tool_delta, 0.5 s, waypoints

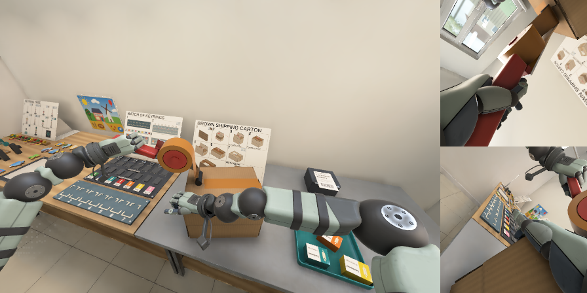R -121 453 299, -32 93 19, -80 -37 46, 0, tips 54 80 67, 19 68 88, 4 71 93, -11 66 89. L -255 237 434, 33 4 94, -90 31 30, 0, tips 48 -54 86, 17 -31 91, 4 -21 66, -6 -16 63. Base. Head 17 32. Camera 586, 0 53 85, 100 0 0

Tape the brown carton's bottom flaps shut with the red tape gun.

R499498504501501501500t500500500i500500500m500500500r500498499 L496559482503495483500t495491494i500503498m500500495r500500495 B500500500
